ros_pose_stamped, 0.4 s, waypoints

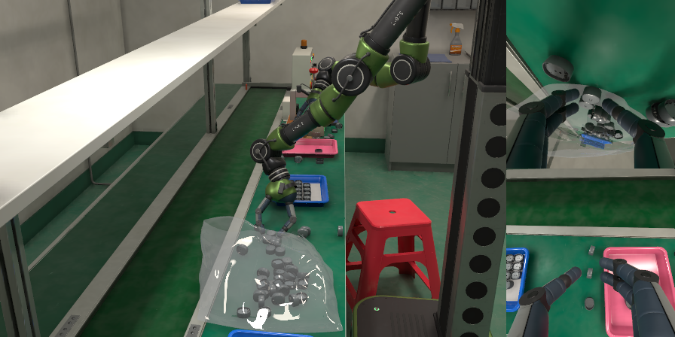R 468 -353 152, 52 7 -85, 14 -99 0, 26, tips 0 -22 145, 12 21 147, -12 21 147. L 491 272 22, 16 60 -78, -98 1 -19, 32, tips 0 25 145, 12 -24 147, -12 -24 147. Base. Camera 305 1668 749, 16 -92 -36, -99 -16 -2
right_pose: {position: {x: 0.4682, y: -0.3526, z: 0.1518}, orientation: {x: -0.960, y: -0.067, z: -0.272, w: 0.020}}
right_gripper: {position: 0.0259}
right_thumb: {thumb_x: 0.0000, thumb_y: -0.0221, thumb_z: 0.1452}
right_index: {index_x: 0.0115, index_y: 0.0208, index_z: 0.1466}
right_middle: {middle_x: -0.0115, middle_y: 0.0208, middle_z: 0.1466}
left_pose: {position: {x: 0.4908, y: 0.2716, z: 0.0215}, orientation: {x: -0.685, y: 0.651, z: 0.157, w: 0.288}}
left_gripper: {position: 0.0325}
left_thumb: {thumb_x: 0.0000, thumb_y: 0.0254, thumb_z: 0.1454}
left_index: {index_x: 0.0115, index_y: -0.0244, index_z: 0.1468}
left_middle: {middle_x: -0.0115, middle_y: -0.0241, middle_z: 0.1471}
base: {forward: 0.0000, left: 0.0000, turn_left: 0.000}

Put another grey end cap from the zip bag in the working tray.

right_pose: {position: {x: 0.4687, y: -0.3534, z: 0.1512}, orientation: {x: -0.961, y: -0.065, z: -0.268, w: 0.019}}
right_gripper: {position: 0.0257}
right_thumb: {thumb_x: 0.0000, thumb_y: -0.0224, thumb_z: 0.1453}
right_index: {index_x: 0.0115, index_y: 0.0205, index_z: 0.1462}
right_middle: {middle_x: -0.0115, middle_y: 0.0205, middle_z: 0.1462}
left_pose: {position: {x: 0.4907, y: 0.2714, z: 0.0208}, orientation: {x: -0.683, y: 0.653, z: 0.157, w: 0.289}}
left_gripper: {position: 0.0191}
left_thumb: {thumb_x: 0.0000, thumb_y: 0.0180, thumb_z: 0.1454}
left_index: {index_x: 0.0115, index_y: -0.0165, index_z: 0.1468}
left_middle: {middle_x: -0.0115, middle_y: -0.0161, middle_z: 0.1470}
base: {forward: 0.0001, left: -0.0003, turn_left: 0.001}
